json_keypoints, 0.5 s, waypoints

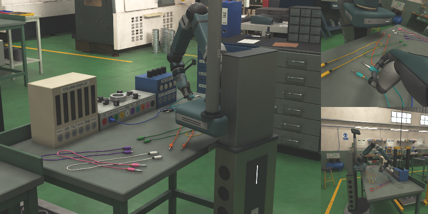R 394 -150 93, -30 -36 -88, -57 81 -13, 0, tips 18 40 104, 18 60 107, 7 45 62. Base. Camera -1358 1534 767, 73 -62 -28, -65 -76 0
{"arm": {"points": [429.7, -107.3, 199.1, 399.4, -158.4, 94.4, 387.9, -142.3, 91.7], "thumb": [18.3, 39.6, 104.1], "index": [18.2, 60.4, 106.5], "middle": [6.5, 45.1, 62.4]}, "base": [0.0, 0.0, 0.000]}

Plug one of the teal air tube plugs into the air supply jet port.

{"arm": {"points": [462.1, -97.6, 240.6, 406.9, -162.6, 155.6, 405.2, -145.3, 145.8], "thumb": [20.6, 58.6, 91.4], "index": [22.7, 40.6, 94.1], "middle": [6.5, 45.1, 62.3]}, "base": [0.4, 0.0, -0.001]}
